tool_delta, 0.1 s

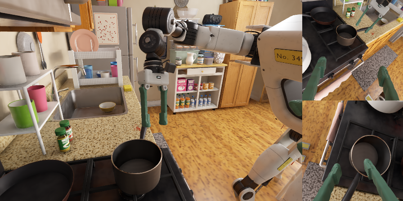R 14 266 462, 4 91 -41, -77 -24 -59, 56. L 260 145 239, -60 66 46, 53 -11 84, 124. Camera 1371, 0 39 92, 100 -1 0

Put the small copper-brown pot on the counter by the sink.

R499500503500500500500 L500500500
